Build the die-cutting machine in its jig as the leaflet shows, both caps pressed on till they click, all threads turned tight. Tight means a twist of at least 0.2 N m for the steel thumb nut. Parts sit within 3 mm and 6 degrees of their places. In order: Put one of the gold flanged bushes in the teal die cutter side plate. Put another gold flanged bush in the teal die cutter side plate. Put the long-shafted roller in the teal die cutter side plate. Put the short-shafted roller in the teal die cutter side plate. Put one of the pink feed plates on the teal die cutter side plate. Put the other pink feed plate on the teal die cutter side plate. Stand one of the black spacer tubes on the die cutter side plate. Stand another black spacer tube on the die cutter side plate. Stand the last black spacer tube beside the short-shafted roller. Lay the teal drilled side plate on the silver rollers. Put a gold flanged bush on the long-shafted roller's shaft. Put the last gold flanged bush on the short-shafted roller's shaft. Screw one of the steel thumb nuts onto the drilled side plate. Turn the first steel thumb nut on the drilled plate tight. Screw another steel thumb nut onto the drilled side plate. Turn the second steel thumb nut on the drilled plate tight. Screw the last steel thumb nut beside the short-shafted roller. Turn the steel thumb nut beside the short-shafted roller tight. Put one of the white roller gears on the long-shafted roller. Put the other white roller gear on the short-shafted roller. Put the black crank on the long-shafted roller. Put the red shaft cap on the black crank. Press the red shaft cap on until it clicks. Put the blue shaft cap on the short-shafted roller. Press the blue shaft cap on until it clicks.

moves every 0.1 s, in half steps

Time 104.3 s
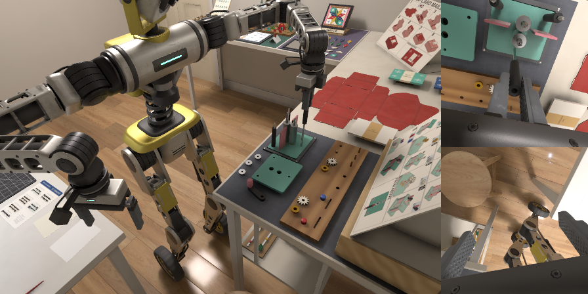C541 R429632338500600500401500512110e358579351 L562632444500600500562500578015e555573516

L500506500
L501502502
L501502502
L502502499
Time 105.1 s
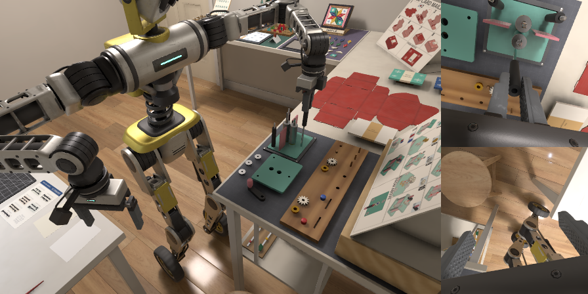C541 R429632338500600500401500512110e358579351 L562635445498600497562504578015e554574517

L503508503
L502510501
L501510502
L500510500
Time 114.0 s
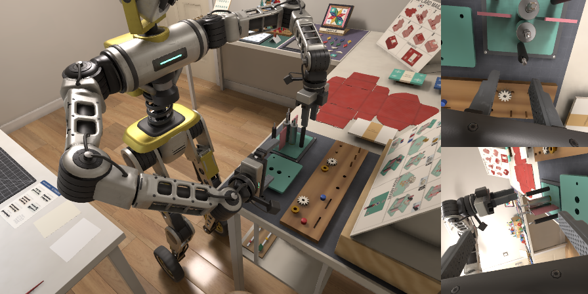C541 R526632384561517578490598486110e429588335 L564645436500600500578500563040e558575509

L533552410501572502500e528508397
L533556410500574500500e520512399
L532556412500574500500
L531554417499568498500
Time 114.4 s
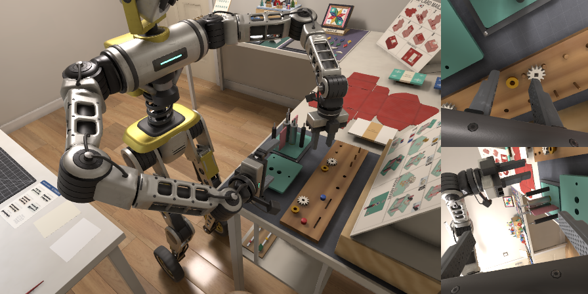C541 R526632384561517578489598486110e429588335 L571657417499600501599501513040e562578487

L523548440498550499500
L513540465498530499500
L506524486
L501508498500504500500
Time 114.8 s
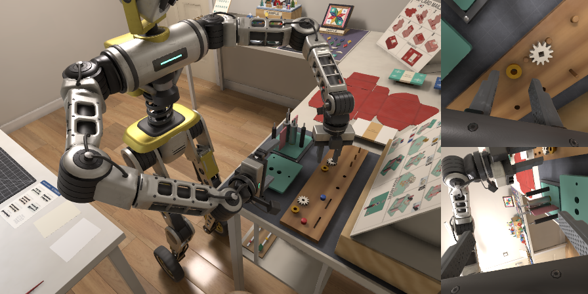C541 R526632383561517578489598486110e429588335 L574663411500600500600500494040e561583477

L500500500
hold
L502502499
L500518500
L499536498
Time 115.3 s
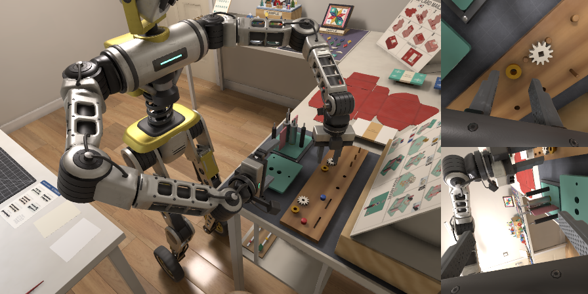C541 R526632383561517578489598486110e429588335 L574665410500600500600500493040e561584476

L499542498500498500500
L500536500
L498522501
hold
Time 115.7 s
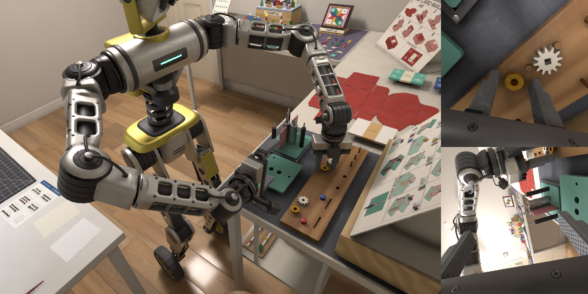C541 R526632383561517578489598486110e429588335 L574672410500600500600500494040e561587474

hold
hold
L502500499499500498460
hold
hold
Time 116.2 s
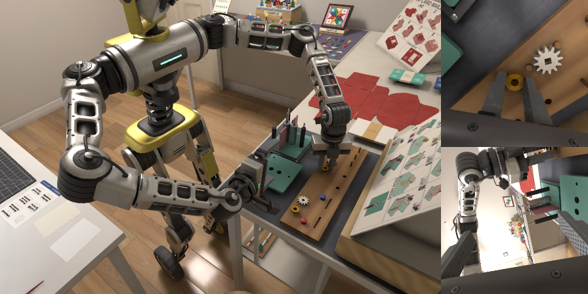C541 R526632383561517578489598486110e429588335 L574672410501600500600499494023e561587475

hold
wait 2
L498476501
L499452504
L494430514500490500500
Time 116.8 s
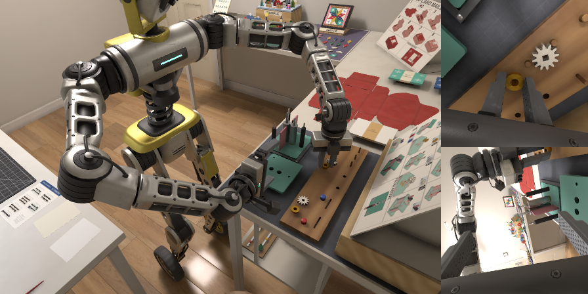C541 R526632383561517578489599486110e429588335 L574667410501600500600499494023e561585476

L487422528501478502500
L482424540501470502500
Re500500500 L480430547500464500500e500462560
L478434549500462500500e496464561
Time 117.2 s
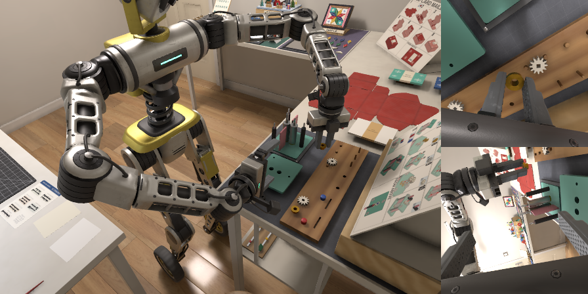C541 R526632383561517578489599486110e429588335 L570651418501600499599499515023e562577488

L479434551501462502500
L479434551501464502500
L478434549500464500500
L478434549502462499500
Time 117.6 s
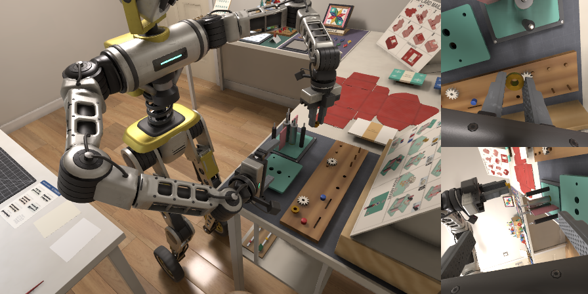C541 R526632383561517578489599486110e429588335 L566637429501600499591500542023e560572501

L478434549502462501500
L480434549501464502500
L480436549501464502500
L478440549500464500500
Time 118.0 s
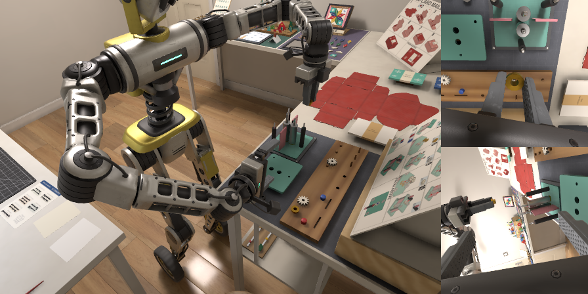C541 R526632383561517578489599486110e429588335 L562624439501600499578500563023e556570513

L479454545500466500500
L486490531502476501500
L494522514502488501500
L499524504
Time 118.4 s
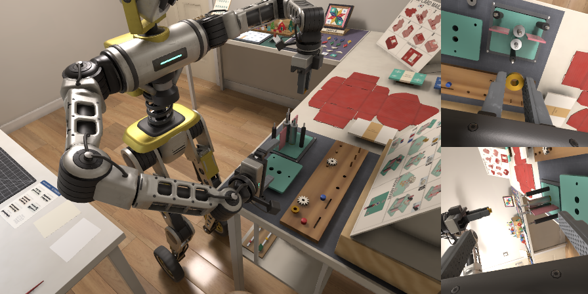C541 R526632384561517578489599486110e429588335 L558618447500600500563500578023e553571519

hold
L500502500
hold
hold
hold
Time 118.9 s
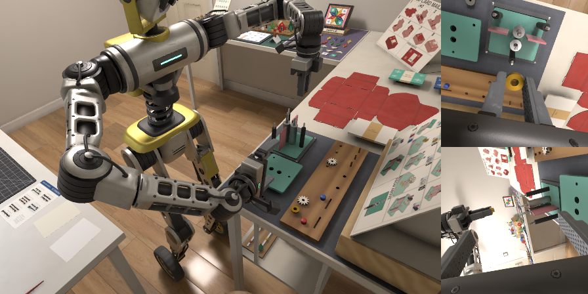C541 R526632383561517578489598486110e429588335 L558620447500600500562500578023e553571519

R500518500500500500468
R500538500
R500560500
R500572500
